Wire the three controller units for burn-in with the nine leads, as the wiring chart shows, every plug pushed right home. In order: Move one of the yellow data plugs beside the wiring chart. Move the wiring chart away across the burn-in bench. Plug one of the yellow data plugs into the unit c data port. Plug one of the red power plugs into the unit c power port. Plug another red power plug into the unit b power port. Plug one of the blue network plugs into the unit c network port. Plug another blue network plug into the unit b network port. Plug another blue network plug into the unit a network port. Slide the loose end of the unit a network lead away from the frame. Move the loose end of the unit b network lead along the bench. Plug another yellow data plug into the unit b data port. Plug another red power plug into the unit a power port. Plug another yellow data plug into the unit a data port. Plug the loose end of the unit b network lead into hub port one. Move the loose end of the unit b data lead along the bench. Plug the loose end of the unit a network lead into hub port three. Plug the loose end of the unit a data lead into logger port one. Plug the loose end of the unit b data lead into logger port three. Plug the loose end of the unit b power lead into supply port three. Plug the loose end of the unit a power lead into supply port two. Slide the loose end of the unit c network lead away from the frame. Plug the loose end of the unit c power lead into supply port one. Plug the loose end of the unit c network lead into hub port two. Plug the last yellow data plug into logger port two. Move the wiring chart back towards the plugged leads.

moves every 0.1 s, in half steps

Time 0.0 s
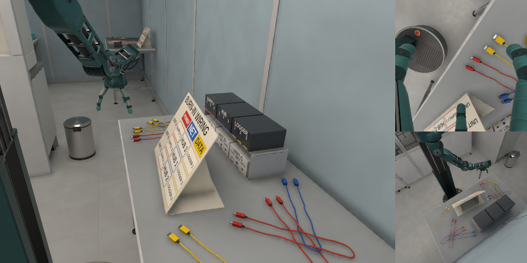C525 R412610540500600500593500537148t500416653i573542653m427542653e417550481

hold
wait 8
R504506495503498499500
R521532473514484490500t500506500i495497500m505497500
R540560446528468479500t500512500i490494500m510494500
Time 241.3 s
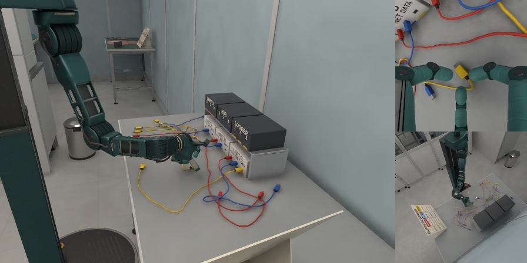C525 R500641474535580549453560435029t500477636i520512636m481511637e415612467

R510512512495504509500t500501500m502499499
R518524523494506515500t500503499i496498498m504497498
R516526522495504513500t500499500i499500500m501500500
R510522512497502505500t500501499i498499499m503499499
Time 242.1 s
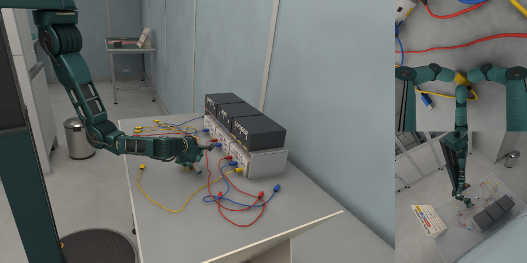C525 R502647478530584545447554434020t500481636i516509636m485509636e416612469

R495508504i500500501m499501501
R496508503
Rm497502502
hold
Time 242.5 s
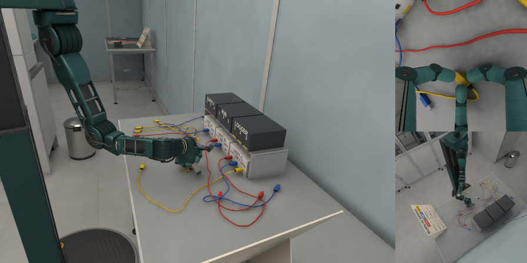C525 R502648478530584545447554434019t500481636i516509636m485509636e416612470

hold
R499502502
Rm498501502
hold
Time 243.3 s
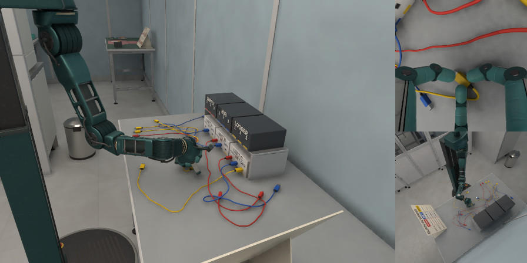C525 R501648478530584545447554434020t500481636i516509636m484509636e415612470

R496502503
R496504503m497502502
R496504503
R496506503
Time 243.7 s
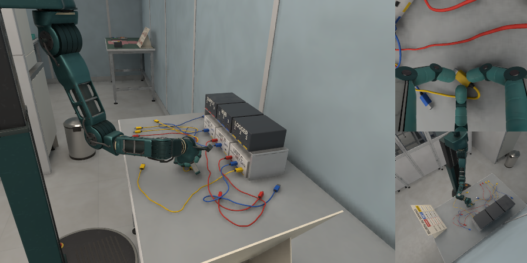C525 R501648479530584545447554434020t500481636i516509636m484509636e415612470

hold
R499508502m497502503
R499508502
R497510501m497502504
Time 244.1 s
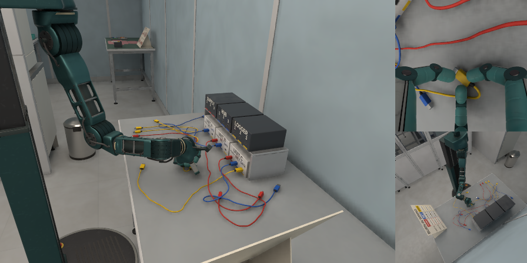C525 R500649479530584545447554434020t500481636i516509636m485509635e414613470

hold
R500510500m495503505
hold
Rm494503506
Rm494504506
Rm493504506
Rm493504507
R500510500500500504500m492504507
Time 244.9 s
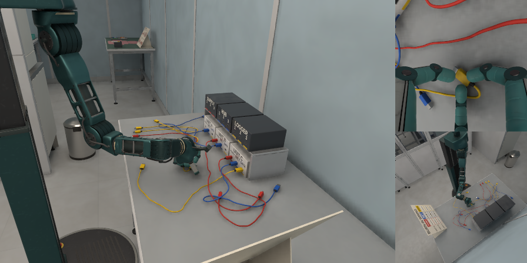C525 R500649479530584545447554434019t500481636i516509636m486508635e414613470

R501512498503500508500
Rm491505507
Rt500503500i498499500m497502505
Rt500505500i496497500m502499502
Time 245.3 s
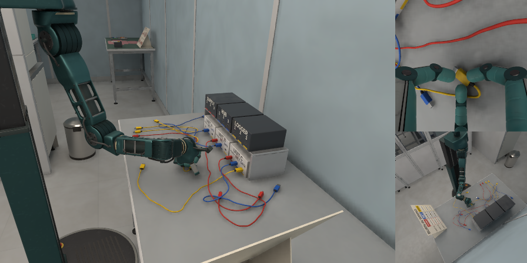C525 R500649479527585546445553435019t500482636i516509637m486508635e415612470

Ri498499500m503498502
Rt500504500i500500499
Rt500504501m503498502
Rt500504500m502499502
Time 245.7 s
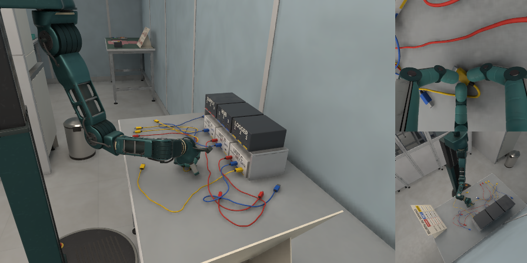C525 R500649479527585546445553435013t500487636i517510637m489506634e415612470

Rt500504500m502499502
Rt500505500m502499503
hold
Rt500504500m501499503
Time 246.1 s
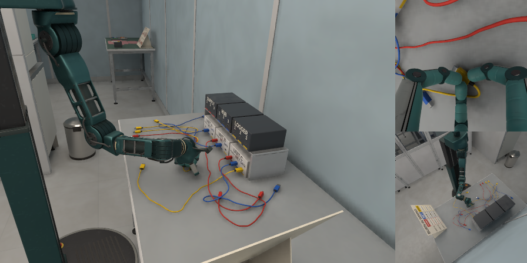C525 R500649479527585546445553435008t500492637i517510637m492505634e415612470

Rm502499503
hold
Rm502499502
Rm503498502
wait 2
R504508500i499499499
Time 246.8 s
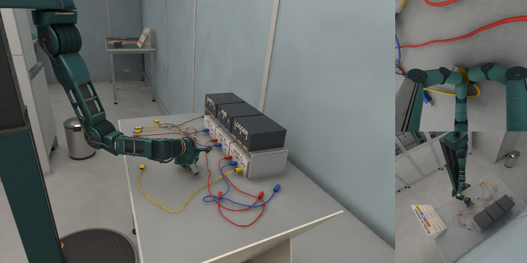C525 R499649479527585546445553435007t500493638i518510637m493504635e415612470

R503506499t500494498i493496499m496502501
Rt500489499i497498499m490506501
R502506501t500488500i499499499m486508501
Rt500492500m485509502
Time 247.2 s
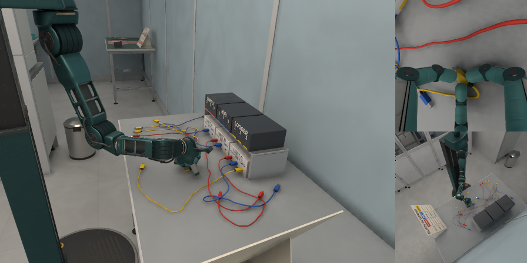C525 R500649479527585546445552435017t500482637i515509636m487507633e415612470

Ri502501500m486508504
Ri502501500
R500504500499500502500
R502500501494498503500m503498501
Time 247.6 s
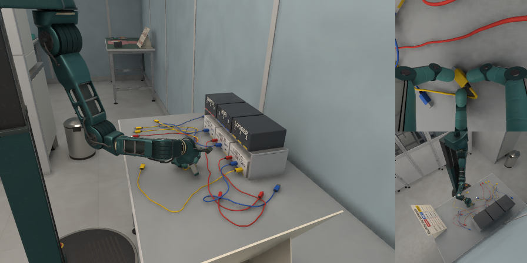C525 R500650479526585545444551435027t500480637i516509636m476514637e415612470

R502500501487498507500i502501501m506497500
R504500502485498508500
R504498502484500510500m504498499
R502500501484500510500
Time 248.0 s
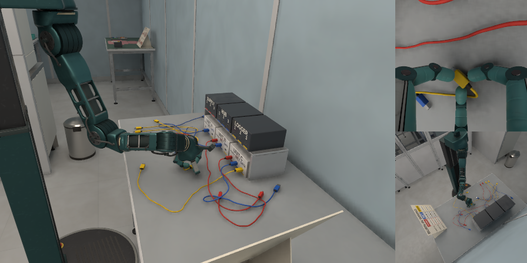C525 R500650479520591536442540429024t500480637i517510637m482511637e417612471

R502500501484498510500
hold
R501500498496500503500
hold
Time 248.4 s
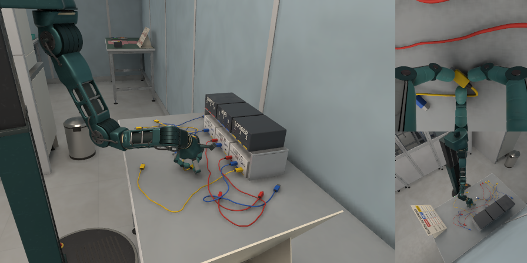C525 R500650479516594530441534426024t500480637i517510637m482510636e419611471

hold
hold
R499498502508504493500
R499496502518506487500
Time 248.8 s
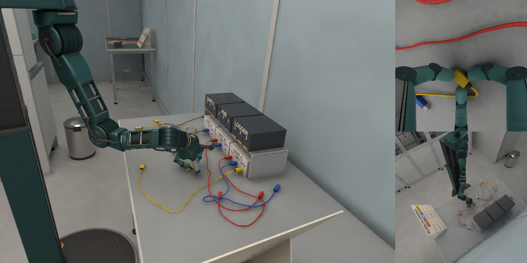C525 R500650479520592533441538429024t500480637i517510637m482510636e418611471

R500496500524506483500
R501496498524504483500
R501498498523502482500
R501498498519500485500
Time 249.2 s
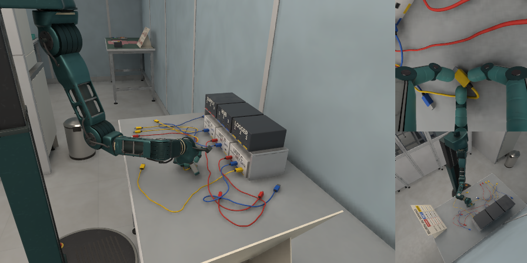C525 R500649479531582548445557438024t500480637i518510637m482510636e414613470

R500500500511500492500
hold
hold
hold
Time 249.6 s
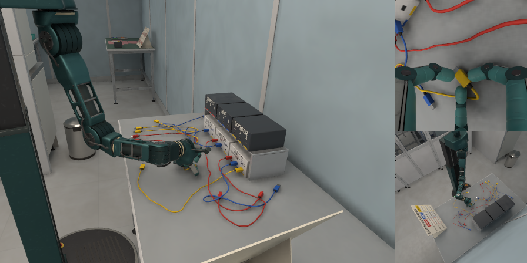C525 R501649479533580550447560440024t500480637i518510637m482510636e413613470

hold
hold
R499502502496500503500
R501502503495500506500
R501502503495500504500
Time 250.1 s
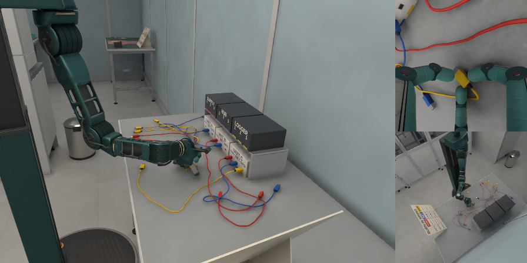C525 R500649480531582548445557439024t500480637i518510637m482510636e414613470

hold
hold
Rt500502500i497498500m502499500
Rt500504500i495497500m504498500
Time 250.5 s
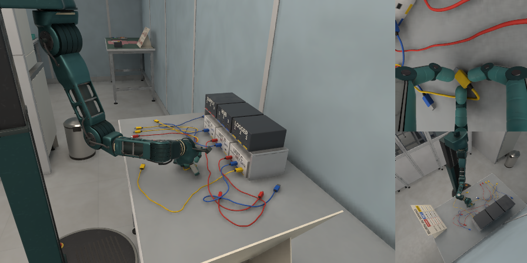C525 R501649480531582548445556438023t500480637i517510637m483510636e414613470

Rt500505500
Rt500504500i500500499m500500499
Rt500504500i501500499m500500499
Rt500504500
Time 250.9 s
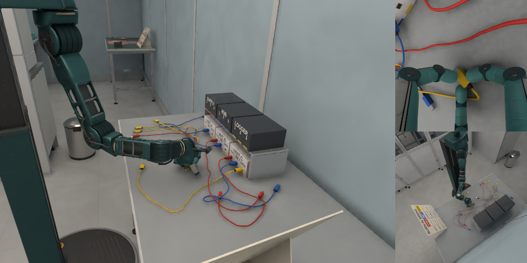C525 R500649480531582548445556438018t500486637i515509637m483510637e414613470

Rt500504500
Rt500504500
Rt500504500
Rt500504500
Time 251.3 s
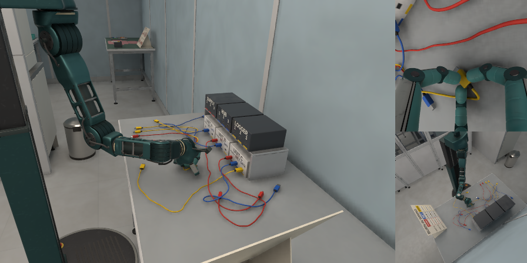C525 R500649480531582548445556438015t500491637i516509637m483510637e414613470

Rt500505500
Rt500500499i498499499m502499499
Rt500502497i493496496m507496496
Rt500505494i488493492m512493492
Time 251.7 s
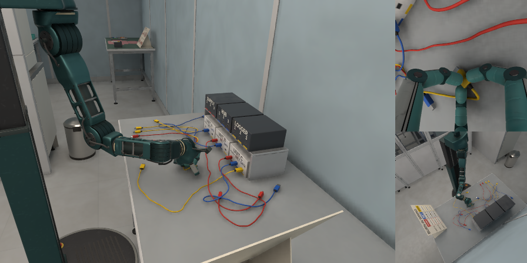C525 R500649480531582548445556438012t500494635i515509636m484510636e414613470

Rt500508493i486492489m515492489
Rt500506495
Rt500503498
Rt500500501i486492490
hold
